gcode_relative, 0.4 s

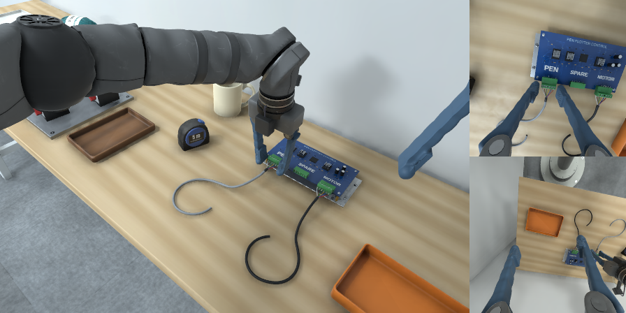R 557 -161 1084, 0 0 -100, -20 98 0, 124. L 717 129 839, 11 -2 -99, -13 -99 0, 38. Camera 216 -58 1325, 65 36 -67, 52 -86 4

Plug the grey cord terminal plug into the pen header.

T1 G91 G1 X0.0 Y-0.2 Z0.0
T2 G91 G1 X-1.1 Y0.0 Z10.9 A0.0 B0.0 C0.0 S46.3
